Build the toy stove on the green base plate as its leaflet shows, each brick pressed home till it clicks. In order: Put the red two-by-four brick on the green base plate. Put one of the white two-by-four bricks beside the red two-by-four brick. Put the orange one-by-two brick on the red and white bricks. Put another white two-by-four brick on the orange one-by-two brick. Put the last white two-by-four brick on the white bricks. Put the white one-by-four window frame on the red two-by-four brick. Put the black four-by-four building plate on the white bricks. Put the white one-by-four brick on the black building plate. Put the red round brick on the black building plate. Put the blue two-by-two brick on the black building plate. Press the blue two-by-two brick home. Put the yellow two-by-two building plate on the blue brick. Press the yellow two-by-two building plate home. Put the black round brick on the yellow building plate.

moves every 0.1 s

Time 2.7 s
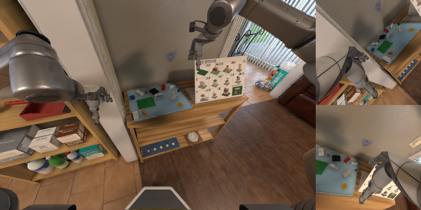C545 R544557380500600500501500600104t509490633i525612635m507613635r489613631e616530310 L442583323500600500499500400104t509510633i525388635m506387635r489387631e357549288

R500499499 L500499499
B501499504
B503496516
B507493532
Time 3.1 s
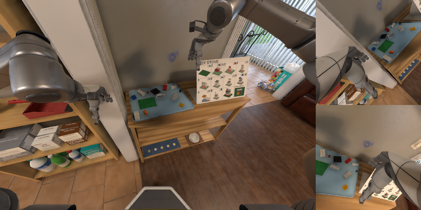C545 R544557380500600500501500600104t509490633i525612635m507613635r489613631e616530311 L442582323500600500499500400104t509510633i525388635m506387635r489387631e357549288

B511490548
B514488560
B515485569
B516484573
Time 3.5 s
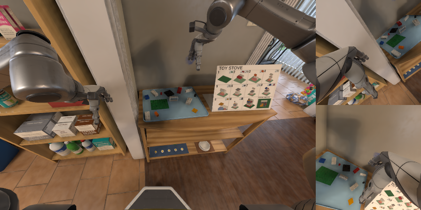C545 R544557380500600500501500600104t509490633i525612635m507613635r489613631e617530306 L442583323500600499499499400104t509510633i525388635m506387635r489387631e358549291

B517485574
L501499498 B516486570
B514487563
B511489552
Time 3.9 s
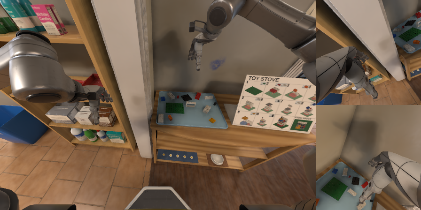C545 R544557380500600500501500600104t509490633i525612635m507613635r489613631e615530310 L442583323500600500499500400104t509510633i525388635m506387635r489387631e357549288

B508492537
B504496520
hold
R501499498
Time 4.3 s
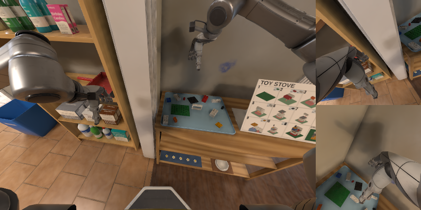C545 R544557380500600500501500600104t509490633i525612635m507613635r489613631e615530310 L442583323500600500499500400104t509510633i525388635m506387635r489387631e357549288

hold
hold
hold
R500499499500500501500
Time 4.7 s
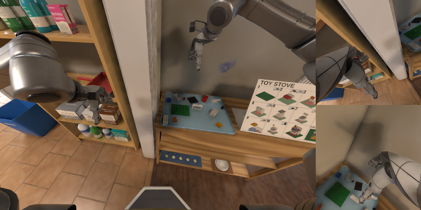C545 R544557380500600500501500600104t509490633i525612635m507613635r489613631e616530310 L442583323500600500499500400104t509510633i525388635m506387635r489387631e357549288

R497500496499501503500
R492501493498501508500e502502499
R486502490497502514500e505504497
R481501486495504520500e507504495
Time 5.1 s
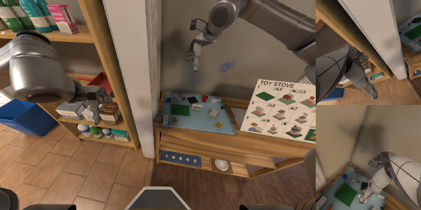C545 R539558377486599497503504600104t509490633i525612635m507613635r489613631e617530310 L442583323500600500499500400104t509510633i525388635m506387635r489387631e357549288

R476499481493506526500e510507493
R472495476490509531500e512507491
R469489473485511536500e514507489
R469482471480514541500e515507487
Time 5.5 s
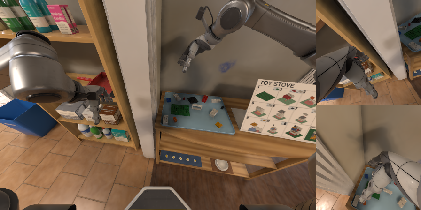C545 R525555368444582487510523597104t509490633i525612635m506613635r489613631e622532306 L442583323500600500499500400104t509510633i525388635m506387635r489387631e357549288

R471473471474517546500e517509485
R475465473468521550500e519510482
R483456478462523552500e520510480
R494451487456525553500e519509479
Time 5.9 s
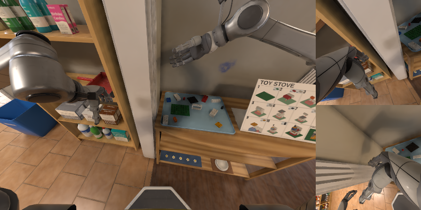C545 R514537358403519488504570571104t509490633i525612635m506613635r489613631e629535298 L442583323500600500499500400104t509510633i525388635m506387635r489387631e357549288

R507448498449527554500e519510478
R520452510443529555500e519509476
R533461522439530556500e518507475
R546475532436531557500e518508474
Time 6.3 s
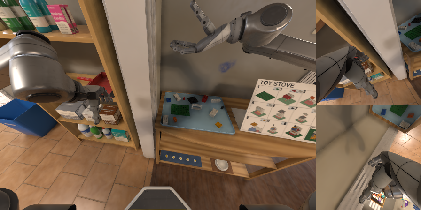C545 R521518364415459533463591517104t509490633i525612635m506613635r489613631e637536288 L442583323500600500499500400104t509510633i525388635m506387635r489387631e357549288

R558492538434531557500e517507473
R566512539434532557500
R570531535435533556500
R570548526437534555500
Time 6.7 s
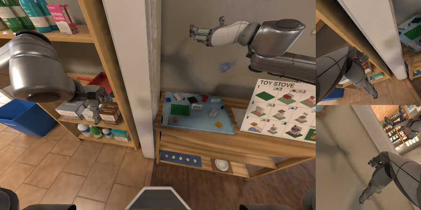C545 R553525384484487598403520487104t509490633i525612635m506613635r489613631e643537277 L442582323500600500499500400104t509510633i525388635m506387635r489387631e357549288

R568562515440536553500
R565571502444538549500
R560575490448539545500
R552574478453540540500
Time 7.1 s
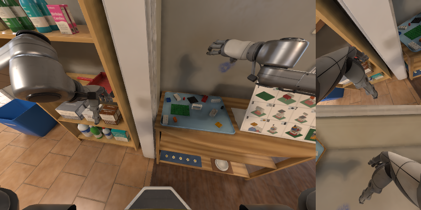C545 R577553384515554583413467537104t509490633i525612635m506613635r489613631e647536266 L442582323500600500499500400104t509510633i525388635m506387635r489387631e357549288

R545571469457539535500
R538564463462538529500
R532556461466535523500
R525547461471531518500
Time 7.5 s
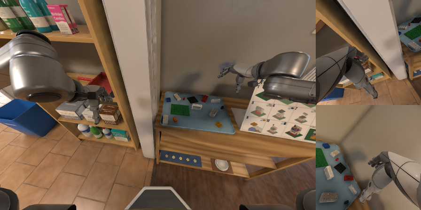C545 R595584367510596527468477592104t509490633i525612635m506613635r489613631e649534258 L442582324500600500499500400104t509510633i525388635m506387635r489387631e357549288

R519538463476527514500
R514528468481522510500
R510519476486516507500
R505512484491510504500
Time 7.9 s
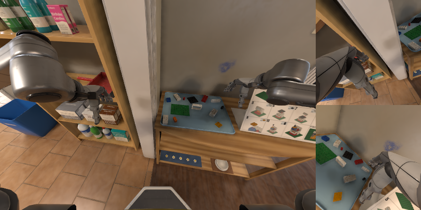C545 R600595355500600502497498600104t509490633i525612635m506613635r489613631e649532254 L442582324500600500499500400104t509510633i525388635m506387635r489387631e357549288

R502505492496505501500
hold
R500499499
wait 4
R499498498
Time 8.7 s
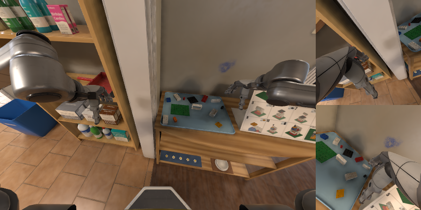C545 R600596353500600500500500600104t509490633i525612635m506613635r489613631e649532254 L442582324500600500499500400104t509510633i525388635m506387635r489387631e357549288

hold
R499498499
hold
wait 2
Rr500496501
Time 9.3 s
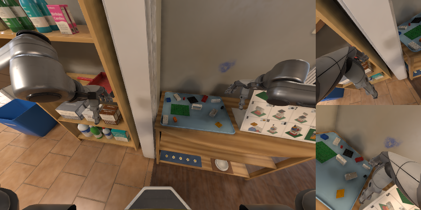C545 R600596353500600500500500600104t509490633i525612635m506613635r489613631e649531254 L442582324500600500499500400104t509510633i525388635m506387635r489387631e357549288

Rr499475499
Ri501500500r499439478
Rr500437450
Rr502461444
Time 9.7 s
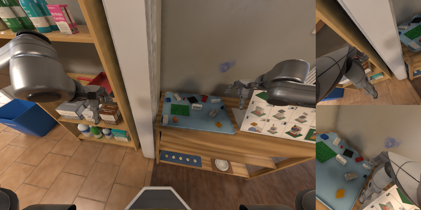C545 R600596353500600500500500600104t509490633i526612635m506613635r488546596e649531254 L442582324500600500499500400104t509510633i525388635m506387635r489387631e357549288

Rr502490463
Rr501499489
Rr500500496
R499498500t501504501i500497501m500498500
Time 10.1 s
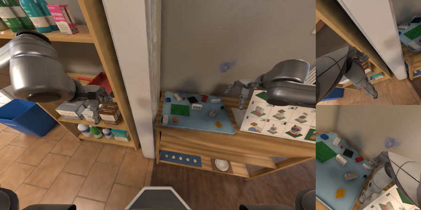C545 R600596353500600500500500600104t509490633i526612635m506613635r489543573e649531254 L442582324500600500499500400104t509510633i525388635m506387635r489387631e357549288

R498495504500498500500t501508501i500494501m500494500
R497493510500495500500t502510500i500491500m500491500
R496497517500491500500t502510500i500490500m500489500
R494503524500486500500t502510500i500491499m500489500
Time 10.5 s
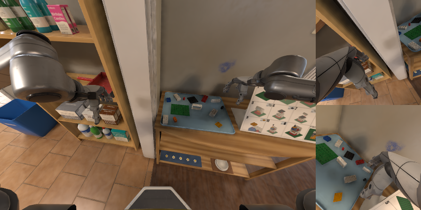C545 R599594359500600500490500600083t511502634i526601636m506602635r489543571e649533257 L442582324500600500499500400104t509510633i525388635m506387635r489387631e357549289

R492509530500482500500t502510500i500491500m500489500
R491512533501479500500t502511500i500490500m500489500
R492514534501478500500t502511500i500489500m500489500
R492516533501478500500t502510500i500489500m500489500
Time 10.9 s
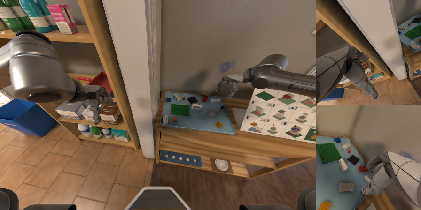C545 R596600372500600499461501592056t513515634i526588636m506588635r489543571e646540269 L442582324500600500499500400104t509510633i525388635m506387635r489387631e357549288

R492517533501478500500t500501500i500499500m500499500
R492518533501479500500t501513498i499494499m500494498r500501498
R493519533501479500500t500499500i500498500m500498500r500501500
R492520532501479499500t500502500i500495500m500496500e478519540
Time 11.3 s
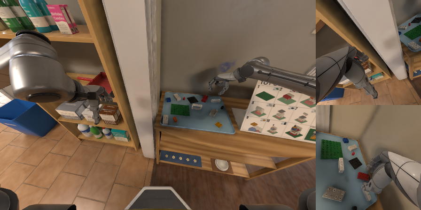C545 R593608386499600499435500576044t514522633i525582635m506582635r489544571e640548284 L442582323500600500499500400104t509510633i525388635m506387635r489387631e357549288

R492522531501480499500t500508499i500495500m500496500r500499500
R493522529501482499500t500499500i500499500m501500500r500499500
R494522523501486500500t500498500m500500501
R495519517501490500500t499495501m500501501
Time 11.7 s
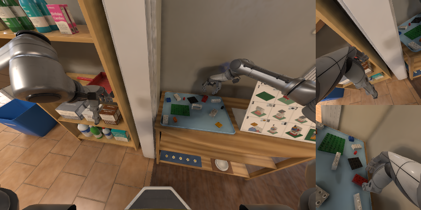C545 R590617397499600500420500560042t514522633i525580635m507581635r489543571e630557298 L442583323500600500499500400104t509510633i525388635m506387635r489387631e357549288

R497515509
R499510504500498499500
hold
R499501500
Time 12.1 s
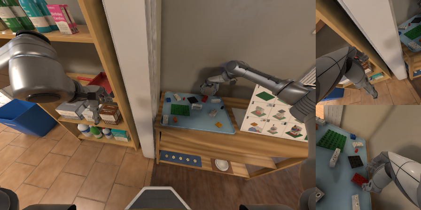C545 R589622400500600499417500556044t514521634i525581635m507581636r489543571e626560303 L442582323500600500499500400104t509510633i525388635m506387635r489387631e357549288

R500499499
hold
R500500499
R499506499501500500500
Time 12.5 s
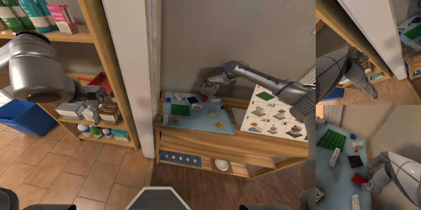C545 R589622400500600500417500556044t514521634i525581635m507581636r489543571e626560303 L442583323500600500499500400104t509510633i525388635m506387635r489387631e357549288

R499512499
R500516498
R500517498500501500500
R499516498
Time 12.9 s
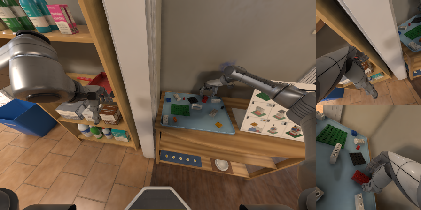C545 R589629399500600500418500557044t514521634i525581635m507581636r489543571e626564302 L442583323500600500499500400104t509510633i525388635m506387635r489387631e357549288

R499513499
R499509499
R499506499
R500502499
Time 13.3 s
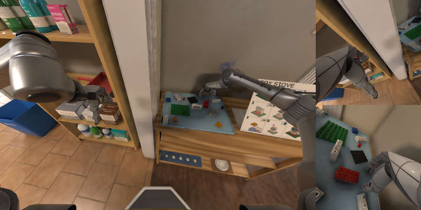C545 R589633400500600500418500557044t514521634i525581635m507581636r489543571e625566303 L442583323500600500499500400104t509510633i525388635m506387635r489387631e357549288

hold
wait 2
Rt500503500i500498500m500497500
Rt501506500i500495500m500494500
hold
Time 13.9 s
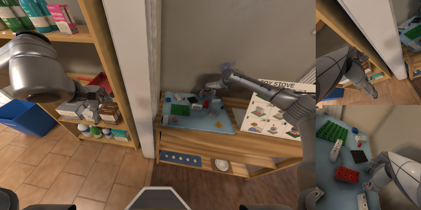C545 R589633400500600500418500557036t514525634i525578635m507577636r489543571e625567303 L442583323500600500499500400104t509510633i525388635m506387635r489387631e357549288

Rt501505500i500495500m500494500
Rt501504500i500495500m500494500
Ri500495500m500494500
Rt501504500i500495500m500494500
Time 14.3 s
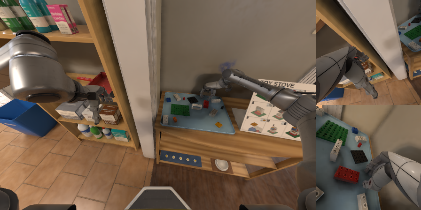C545 R589633400500600500418500557025t515529634i525572635m507570636r489543571e625567303 L442583323500600500499500400104t509510633i525388635m506387635r489387631e357549288

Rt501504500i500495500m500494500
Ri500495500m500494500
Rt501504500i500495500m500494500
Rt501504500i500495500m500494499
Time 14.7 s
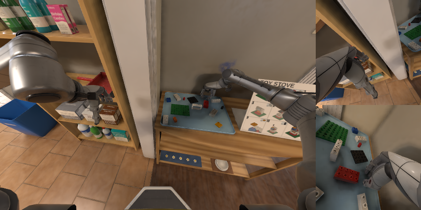C545 R589633400500600500418500557014t516534634i525565636m507562636r489543571e625567303 L442583323500600500499500400104t509510633i525388635m506387635r489387631e357549288

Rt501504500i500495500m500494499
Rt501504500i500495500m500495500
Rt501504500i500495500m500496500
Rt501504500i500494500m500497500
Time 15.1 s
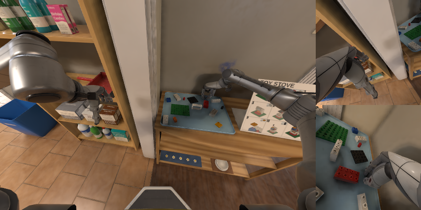C545 R589633400500600500418500557003t517539634i526559636m507556635r489543571e625567303 L442583323500600500499500400104t509510633i525388635m506387635r489387631e357549288

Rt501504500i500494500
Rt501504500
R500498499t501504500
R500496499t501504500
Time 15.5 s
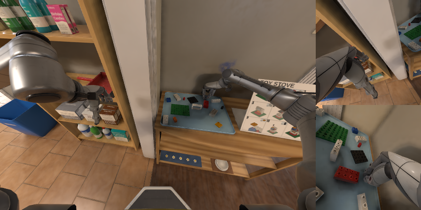C545 R589633400500600500418500557000t517543634i526555636m507555635r489543571e625567303 L442583323500600500499500400104t509510633i525388635m506387635r489387631e357549288

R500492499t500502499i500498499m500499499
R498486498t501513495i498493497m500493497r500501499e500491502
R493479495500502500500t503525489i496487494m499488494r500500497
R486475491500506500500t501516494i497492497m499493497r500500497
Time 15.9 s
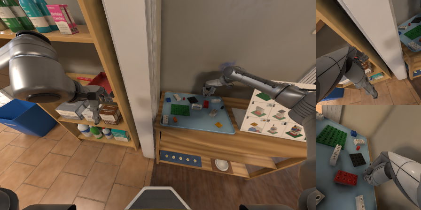C545 R587627399500600500419500559000t518546633i525554635m507551634r489543569e626563302 L442583323500600500499500400104t509510633i525388635m506387635r489387631e357549288

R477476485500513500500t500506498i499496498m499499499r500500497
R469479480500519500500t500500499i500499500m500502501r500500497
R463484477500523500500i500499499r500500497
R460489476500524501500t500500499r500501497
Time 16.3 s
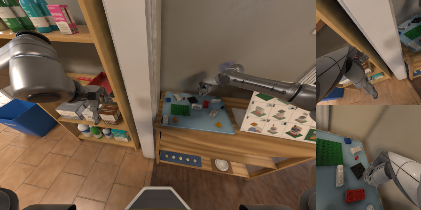C545 R575619391501600500438501579000t518544633i526555636m507553635r489543565e632556296 L442583323500600500499500400104t509510633i525388635m506387635r489387631e357549288

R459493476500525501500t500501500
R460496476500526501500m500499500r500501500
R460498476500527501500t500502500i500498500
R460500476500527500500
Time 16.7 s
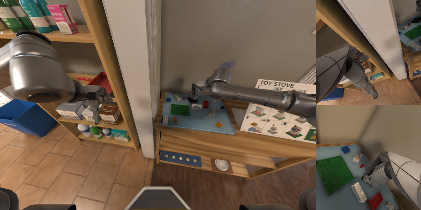C545 R560618383500600500466500594000t518544634i526555635m507553635r489545565e632559296 L442583323500600500499500400104t509510633i525388635m506387635r489387631e357549288

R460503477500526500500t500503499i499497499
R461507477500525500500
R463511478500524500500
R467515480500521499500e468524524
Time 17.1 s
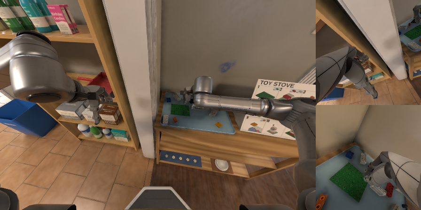C545 R543621373499600501505499600000t518544633i526555635m507553635r489545565e623570304 L442583323500600500499500400104t509510633i525388635m506387635r489387631e357549288

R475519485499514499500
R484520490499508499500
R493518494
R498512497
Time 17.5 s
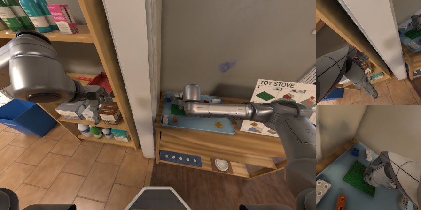C545 R537628369500600500515500599000t518544633i526555635m507553635r489545565e616577308 L442583323500600500499500400104t509510633i525388635m506387635r489387631e358549288

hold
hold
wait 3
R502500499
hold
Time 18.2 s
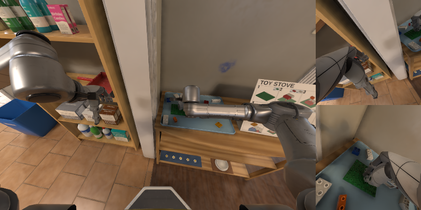C545 R537629369500600500515500599000t518544633i526555635m507553635r489545565e616578308 L442583323500600500499500400104t509510633i525388635m506387635r489387631e357549288

hold
hold
R504493501500498500500t500502500i499499500m500501500r500500501
R509487503500496500500t499494501i501507501m500509501r500499502
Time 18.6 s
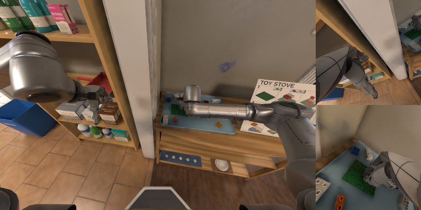C545 R538628370501600500513500599000t518544634i526556636m507553635r489545565e616577308 L442583323500600500499500400104t509510633i525388635m506387635r489387631e357549288

R517484505500490500500t497483501i501518501m500519501r500499505
R523485506500484501500t496477500i502523500m500522500r500499506
R530486509500477501500i499519499m500519500
R535487510500473501500i499510499e531469475
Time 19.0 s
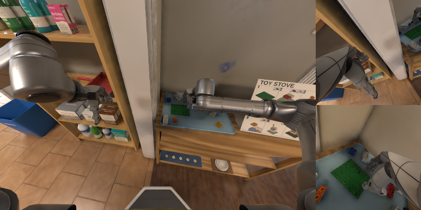C545 R548623373501600500488500599039t514523634i526579636m507578635r489543571e626570301 L442583323500600500499500400104t509510633i525388635m506387635r489387631e357549288

R536488511500471500500
R536490512500470501500
R536492512500470501500
R537493512500471501500
